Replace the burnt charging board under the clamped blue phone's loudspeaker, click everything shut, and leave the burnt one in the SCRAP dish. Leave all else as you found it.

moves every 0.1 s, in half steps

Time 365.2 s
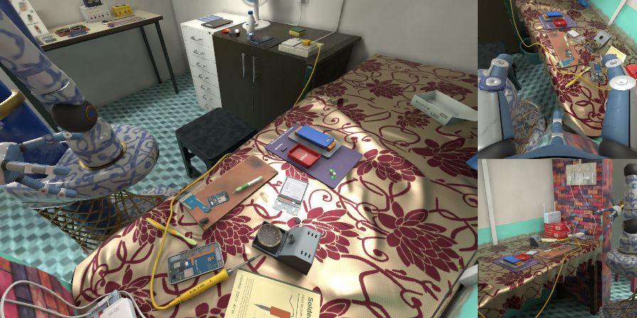C545 R400585334584547528512534407142t500418647i571541647m429541647e369502374

hold
R500494500
R500482500e500484500
R500468500e500466498
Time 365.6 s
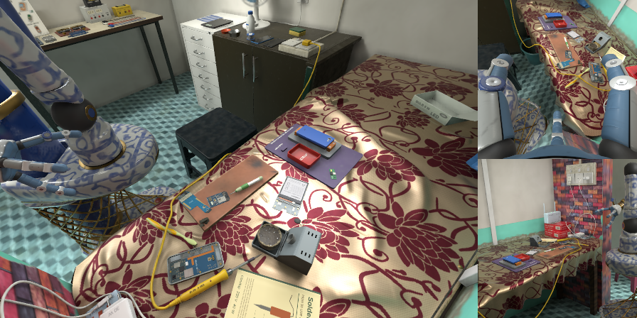C545 R400583334584547528512534407142t500418647i571541647m429541647e369501375

R500454500e500456500
R500448500e501456506
R500450500e501458506
R500458500e500458500
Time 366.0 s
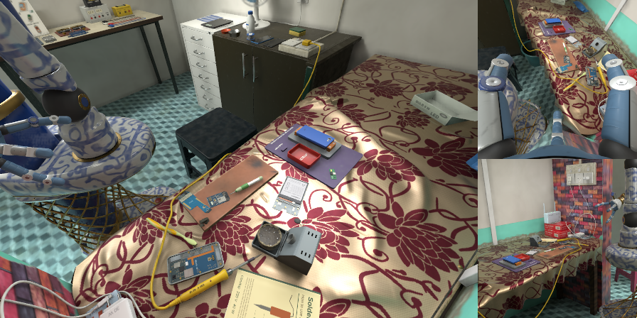C545 R400571333584547527512534407142t500418647i571541647m429541647e369492376

R500460500e500458498
R500458500e500458498
R502458500e500458500
R502462500e499458496
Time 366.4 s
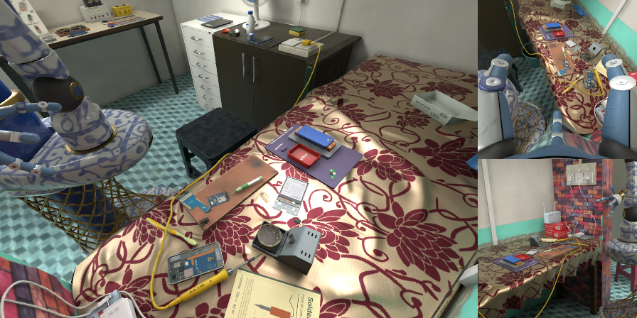C545 R400564333584547527512534407142t500418647i571541647m429541647e369483376

R500474500e499462490
hold
hold
hold
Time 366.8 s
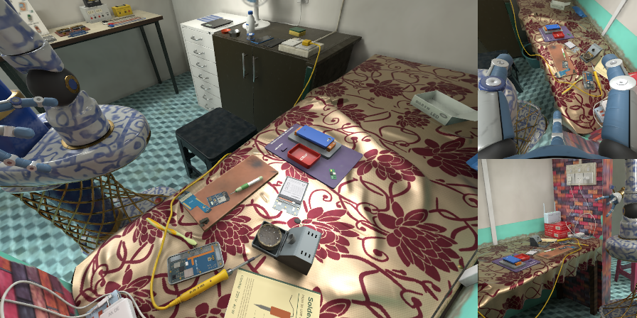C545 R400561334584547527512534407142t500418647i571541647m429541647e369478374

hold
hold
R522504513492492503500t500504500i497498500m503498500
R548510530484484504500t500509500i492495500m508495500
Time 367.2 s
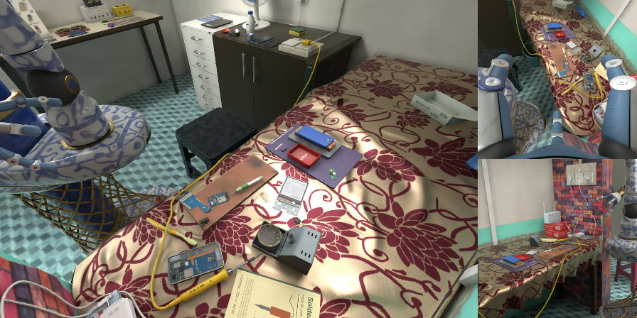C545 R403562335582549529515530406142t500421647i569540647m431540647e369478376

R575514544477476507500t500512500i490494500m510494500
R590518554473470508500t500510500i491495500m509495500
R603522563467466511500t500507500i491495500m509495500
R610524568465464511500t500505500i491495500m509495500
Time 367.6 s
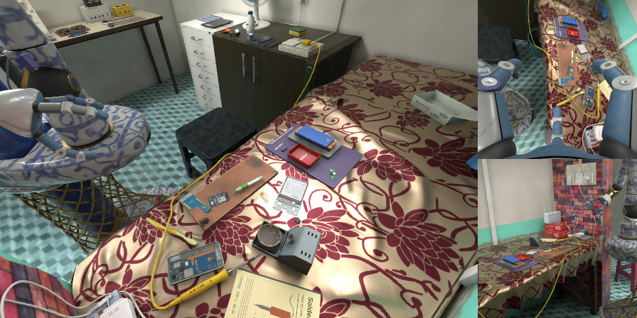C545 R423566347571561535535512407116t500433647i557533647m443533647e372477386

R610524570463464511500t500505500i491495500m509495500
R612524569463464511500t500506500i491495500m509495500
R612524569465462509500t500507500i491495500m509495500
R612524569465462509500t500508500i497498500m503498500
